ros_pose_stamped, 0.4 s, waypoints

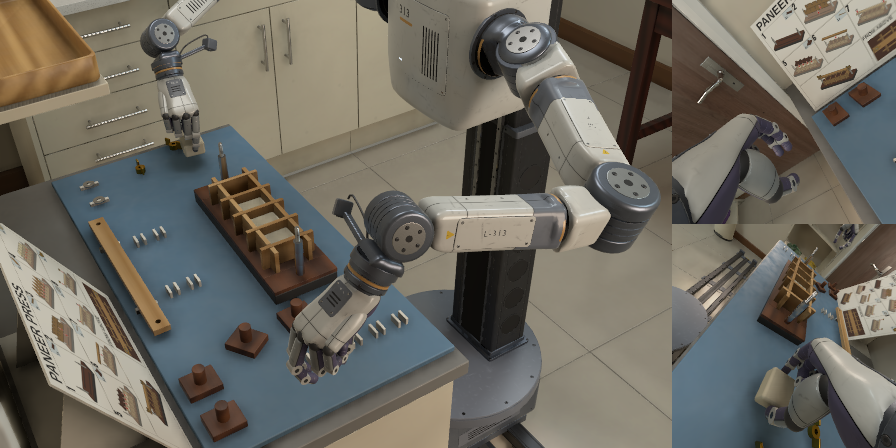R 478 -350 872, 0 0 -100, 16 99 0, 32, tips 15 13 125, 15 75 125, 6 44 70, -10 40 62, -22 40 56. L 611 454 975, 0 0 -100, -100 0 0, 32, tips 15 -24 124, 24 -70 125, 7 -71 125, -10 -41 66, -21 -39 59. Base. Camera 951 1096 1758, -39 -69 -60, -86 52 -3
right_pose: {position: {x: 0.4778, y: -0.3502, z: 0.8718}, orientation: {x: -0.079, y: -0.997, z: -0.001, w: 0.001}}
right_gripper: {position: 0.0318}
right_thumb: {thumb_x: 0.0148, thumb_y: 0.0127, thumb_z: 0.1245}
right_index: {index_x: 0.0147, index_y: 0.0751, index_z: 0.1255}
right_middle: {middle_x: 0.0060, middle_y: 0.0437, middle_z: 0.0695}
right_ring: {ring_x: -0.0099, ring_y: 0.0405, ring_z: 0.0618}
right_little: {little_x: -0.0217, little_y: 0.0400, little_z: 0.0556}
left_pose: {position: {x: 0.6106, y: 0.4542, z: 0.9746}, orientation: {x: 0.707, y: -0.707, z: -0.001, w: 0.001}}
left_gripper: {position: 0.0317}
left_thumb: {thumb_x: 0.0148, thumb_y: -0.0236, thumb_z: 0.1241}
left_index: {index_x: 0.0240, index_y: -0.0699, index_z: 0.1250}
left_middle: {middle_x: 0.0065, middle_y: -0.0707, middle_z: 0.1253}
left_ring: {ring_x: -0.0098, ring_y: -0.0406, ring_z: 0.0664}
left_little: {little_x: -0.0210, little_y: -0.0387, little_z: 0.0593}
base: {forward: 0.0000, left: 0.0000, turn_left: 0.000}

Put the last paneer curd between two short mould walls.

right_pose: {position: {x: 0.4779, y: -0.2737, z: 0.9515}, orientation: {x: -0.305, y: -0.952, z: 0.002, w: 0.000}}
right_gripper: {position: 0.0168}
right_thumb: {thumb_x: 0.0148, thumb_y: 0.0169, thumb_z: 0.1244}
right_index: {index_x: 0.0154, index_y: 0.0714, index_z: 0.1253}
right_middle: {middle_x: 0.0059, middle_y: 0.0438, middle_z: 0.0694}
right_ring: {ring_x: -0.0100, ring_y: 0.0405, ring_z: 0.0617}
right_little: {little_x: -0.0209, little_y: 0.0396, little_z: 0.0559}
left_pose: {position: {x: 0.6102, y: 0.4545, z: 0.9747}, orientation: {x: 0.707, y: -0.707, z: -0.001, w: 0.001}}
left_gripper: {position: 0.0314}
left_thumb: {thumb_x: 0.0150, thumb_y: -0.0235, thumb_z: 0.1241}
left_index: {index_x: 0.0240, index_y: -0.0700, index_z: 0.1249}
left_ring: {ring_x: -0.0098, ring_y: -0.0407, ring_z: 0.0660}
left_little: {little_x: -0.0208, little_y: -0.0386, little_z: 0.0593}
